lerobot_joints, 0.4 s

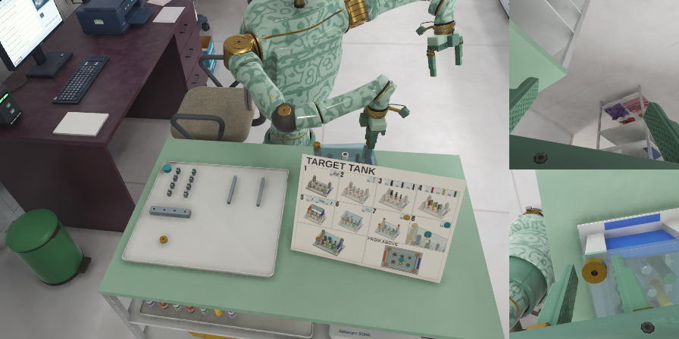R joints 84 6 -73 83 122 -131 -121, 483 14 115, -2 -1 -100, 88 -47 -1, 36. L joints 135 85 -110 127 119 -102 74, 428 378 231, 38 0 -92, 0 100 0, 110. Torso joints 307. Base. Camera 1189 -738 1056, -62 28 -73, 49 87 -8
{"right_j1.pos": 83.8, "right_j2.pos": 5.7, "right_j3.pos": -72.9, "right_j4.pos": 82.9, "right_j5.pos": 121.9, "right_j6.pos": -131.5, "right_j7.pos": -120.6, "right_grip.pos": 33, "left_j1.pos": 135.2, "left_j2.pos": 84.8, "left_j3.pos": -110.1, "left_j4.pos": 127.2, "left_j5.pos": 119.0, "left_j6.pos": -101.6, "left_j7.pos": 74.1, "left_grip.pos": 100, "t1.pos": 307.2, "forward.pos": 0.0, "left.pos": 0.0, "turn_left.pos": 0.0}

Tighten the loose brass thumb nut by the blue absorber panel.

{"right_j1.pos": 83.9, "right_j2.pos": 5.6, "right_j3.pos": -73.0, "right_j4.pos": 82.8, "right_j5.pos": 121.9, "right_j6.pos": -131.4, "right_j7.pos": -120.5, "right_grip.pos": 0, "left_j1.pos": 135.2, "left_j2.pos": 84.8, "left_j3.pos": -110.1, "left_j4.pos": 127.3, "left_j5.pos": 119.0, "left_j6.pos": -101.7, "left_j7.pos": 74.1, "left_grip.pos": 100, "t1.pos": 307.2, "forward.pos": 0.0, "left.pos": 0.0, "turn_left.pos": 0.0}
